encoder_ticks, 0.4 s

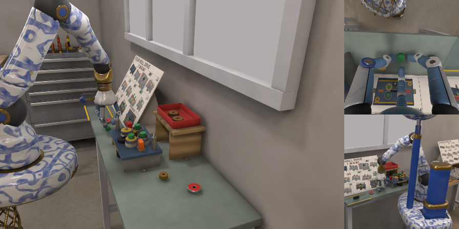R joints -16 25 46 121 -26 44 -8, 278 310 36, 0 0 -100, 7 100 0, 31, tips 0 -24 146, 20 12 146, -21 12 147. Torso joints 493. Base. Camera 567 -746 502, -1 93 -37, 100 2 2
1869,2330,2571,3429,1753,2544,1962,31,0,-24,146,20,12,146,-21,12,147,493,0,0,2048

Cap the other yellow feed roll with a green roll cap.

1863,2339,2560,3437,1739,2528,1970,31,0,-24,146,20,12,146,-21,12,147,493,0,0,2048
